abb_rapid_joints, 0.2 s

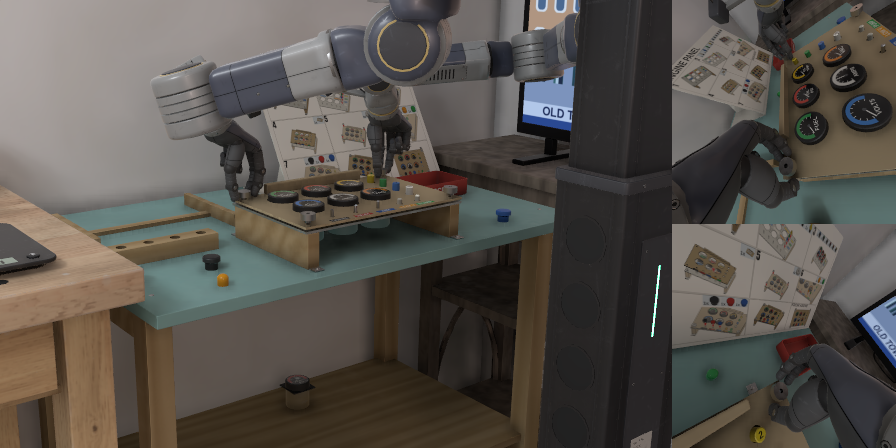R joints 22 76 -92 77 42 -97 109, 578 -157 91, 0 0 -100, 60 -80 0, 33, tips 15 23 125, 24 70 126, 7 71 126, -10 40 63, -21 38 57. L joints 41 74 -87 66 102 -61 -51, 577 164 89, -1 1 -100, -37 93 1, 32, tips 16 -24 124, 24 -70 125, 7 -71 125, -10 -40 64, -22 -40 56. Torso joints 574. Base. Camera -845 1020 500, 77 -58 -27, -60 -80 1
T_ROB_R: MoveAbsJ [21.5,76.2,-92.4,76.7,42.1,-96.9,108.7], vmax, fine, tool0;
T_ROB_R: g_MoveTo 32.7;
T_ROB_R: Set_thumb [15.0,22.7,124.7];
T_ROB_R: Set_index [23.9,70.1,125.8];
T_ROB_R: Set_middle [6.6,70.8,125.5];
T_ROB_R: Set_ring [-9.9,40.4,62.5];
T_ROB_R: Set_little [-21.2,38.5,56.7];
T_ROB_L: MoveAbsJ [41.4,74.2,-86.6,66.3,101.5,-61.5,-51.1], vmax, fine, tool0;
T_ROB_L: g_MoveTo 31.9;
T_ROB_L: Set_thumb [15.6,-23.5,124.4];
T_ROB_L: Set_index [23.5,-70.4,125.4];
T_ROB_L: Set_middle [6.6,-70.5,125.0];
T_ROB_L: Set_ring [-9.6,-40.4,64.2];
T_ROB_L: Set_little [-22.0,-39.8,56.0];
Set_torso [573.7];
Set_base [0.0,0.0,0.0];

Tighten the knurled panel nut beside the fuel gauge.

T_ROB_R: MoveAbsJ [28.3,77.7,-95.7,84.4,41.1,-86.0,96.0], vmax, fine, tool0;
T_ROB_R: g_MoveTo 31.8;
T_ROB_R: Set_thumb [15.0,23.8,124.7];
T_ROB_R: Set_middle [6.6,70.9,125.5];
T_ROB_R: Set_ring [-9.9,40.4,64.5];
T_ROB_R: Set_little [-20.7,38.8,58.4];
T_ROB_L: MoveAbsJ [46.0,76.2,-92.4,77.2,89.8,-49.8,-21.8], vmax, fine, tool0;
T_ROB_L: Set_thumb [15.9,-23.2,124.5];
T_ROB_L: Set_index [23.4,-70.5,125.8];
T_ROB_L: Set_middle [6.7,-70.6,124.8];
T_ROB_L: Set_ring [-9.6,-40.4,66.2];
T_ROB_L: Set_little [-21.0,-39.7,58.0];
Set_torso [572.1];
